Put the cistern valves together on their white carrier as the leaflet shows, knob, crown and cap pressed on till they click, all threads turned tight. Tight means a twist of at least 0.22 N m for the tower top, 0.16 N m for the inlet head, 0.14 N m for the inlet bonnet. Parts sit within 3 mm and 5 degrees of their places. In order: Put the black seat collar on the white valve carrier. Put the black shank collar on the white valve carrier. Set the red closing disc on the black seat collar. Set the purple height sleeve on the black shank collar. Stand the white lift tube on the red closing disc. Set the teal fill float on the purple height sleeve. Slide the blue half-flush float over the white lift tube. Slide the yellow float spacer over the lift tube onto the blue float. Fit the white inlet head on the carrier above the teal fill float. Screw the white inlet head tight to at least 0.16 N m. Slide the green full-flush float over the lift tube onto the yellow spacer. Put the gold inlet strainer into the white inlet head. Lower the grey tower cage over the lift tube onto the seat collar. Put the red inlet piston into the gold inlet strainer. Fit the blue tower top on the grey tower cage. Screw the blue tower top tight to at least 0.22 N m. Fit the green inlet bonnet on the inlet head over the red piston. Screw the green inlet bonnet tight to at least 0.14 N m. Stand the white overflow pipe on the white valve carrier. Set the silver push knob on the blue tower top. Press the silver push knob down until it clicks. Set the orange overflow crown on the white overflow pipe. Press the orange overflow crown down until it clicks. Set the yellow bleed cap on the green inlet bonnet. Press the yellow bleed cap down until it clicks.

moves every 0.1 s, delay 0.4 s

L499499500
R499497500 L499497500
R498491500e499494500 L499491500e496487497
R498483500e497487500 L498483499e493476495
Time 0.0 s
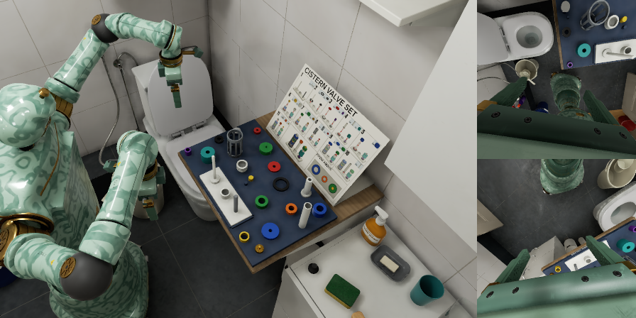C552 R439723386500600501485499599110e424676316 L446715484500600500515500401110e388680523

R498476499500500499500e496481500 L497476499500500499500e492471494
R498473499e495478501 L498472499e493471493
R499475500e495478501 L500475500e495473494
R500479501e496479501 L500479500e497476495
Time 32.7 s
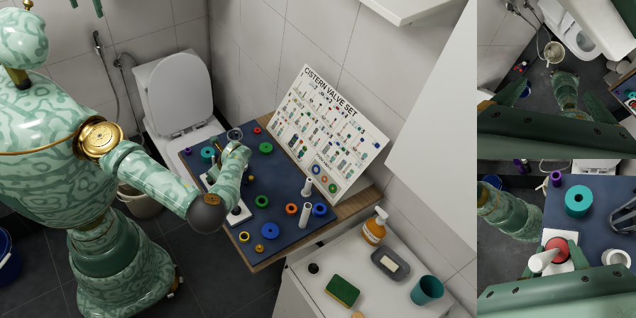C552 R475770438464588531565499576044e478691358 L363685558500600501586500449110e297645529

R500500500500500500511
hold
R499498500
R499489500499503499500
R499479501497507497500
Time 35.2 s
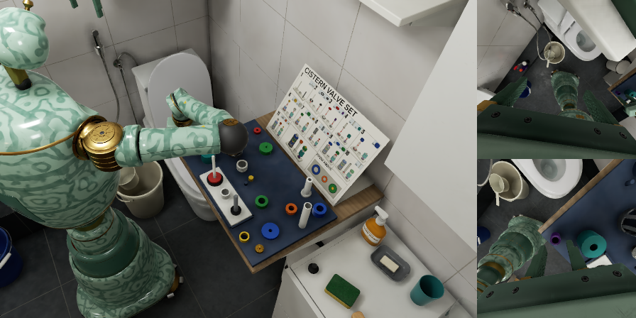C552 R451766469500600501600500503038e491688413 L363685558500600501586500449110e297645529

R500501500
R500508500
R500516500
R500516500
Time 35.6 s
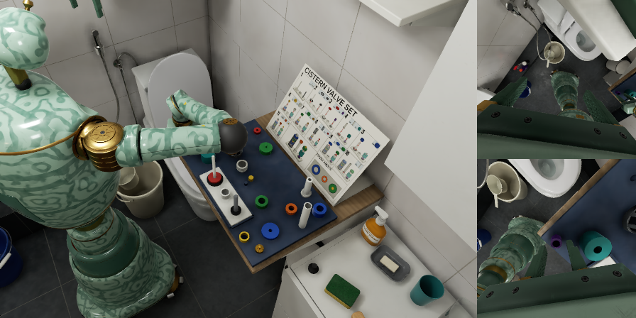C552 R451768469500600500600500499038e491689415 L363685558500600501586500449110e297645529

R500512500
R500506499
R500502499
hold
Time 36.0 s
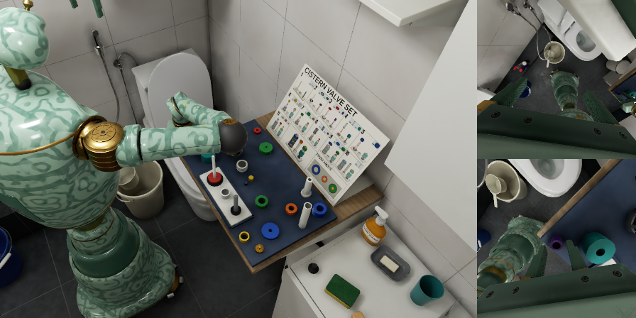C552 R451771469500600500600500499038e491691415 L363685558500600501586500449110e297645529

R500500500500500500481
hold
hold
hold
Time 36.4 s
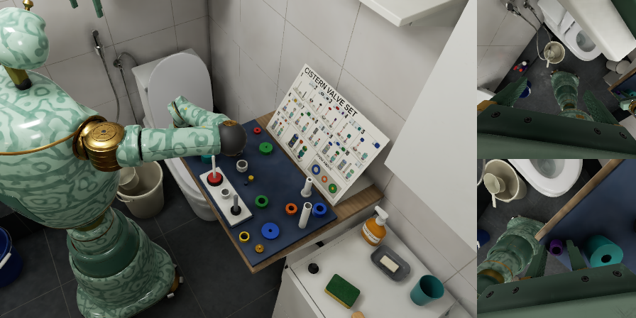C552 R451775469500600500600500499038e490692416 L363685558500600501586500449110e297645529

R500498500
R500491500500500500495
R500482500
R500469498
R501458496
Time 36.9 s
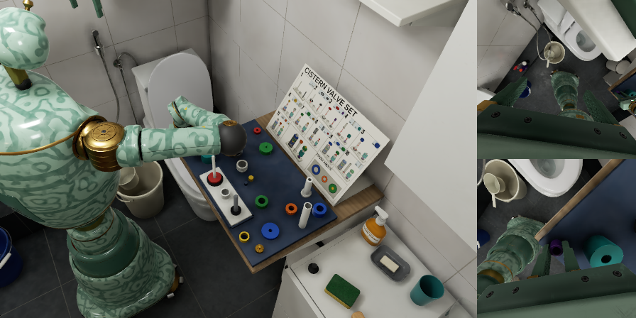C552 R451775469500600500600500499023e490692416 L363685558500600501586500449110e297645529

R505453491
R510452485
R516456477
R521460471
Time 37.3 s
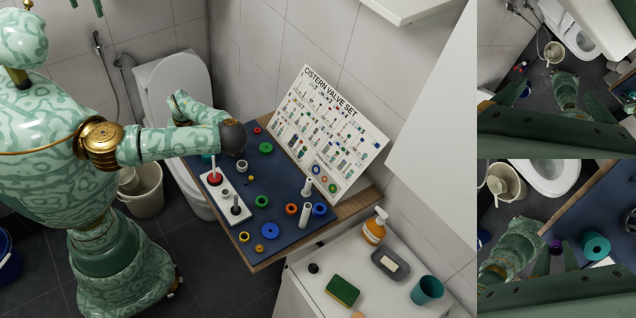C552 R451768469500600501600500499023e491689414 L363685558500600501586500449110e297645529

R525468465
R527475461
R530482458
R531487457
